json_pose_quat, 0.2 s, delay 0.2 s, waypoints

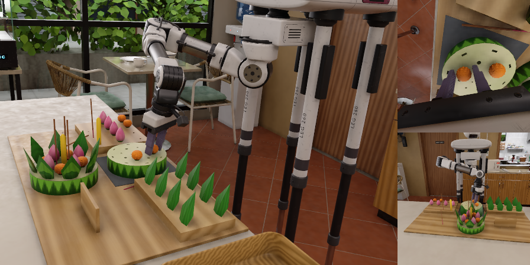R 637 55 68, 10 -18 -98, 88 47 0, 37. Base. Camera 1108 1036 517, -50 -79 -34, -85 52 6
{"arm": {"position": [0.637, 0.055, 0.068], "rotation": [0.091, 0.510, 0.854, -0.053], "gripper": 0.037}, "base": [0.000, 0.000, 0.000]}

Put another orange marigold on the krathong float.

{"arm": {"position": [0.636, 0.043, 0.098], "rotation": [0.085, 0.505, 0.857, -0.052]}, "base": [-0.001, 0.000, 0.000]}
